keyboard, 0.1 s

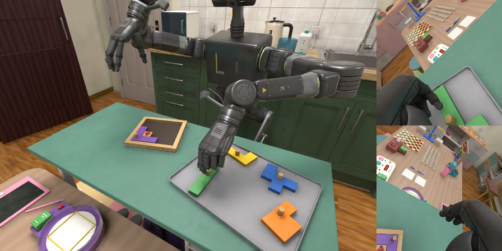R -192 177 669, 0 100 0, -63 0 -77, 96, tips 15 -12 123, 21 106 124, 4 106 125, -13 107 122, -28 104 102. L 60 407 425, 0 100 0, 63 0 77, 16, tips 15 -25 124, 15 -70 126, 6 -43 74, -9 -40 66, -21 -39 60. Camera 460, 0 53 85, 100 0 0

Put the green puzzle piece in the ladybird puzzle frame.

L> a1 x1
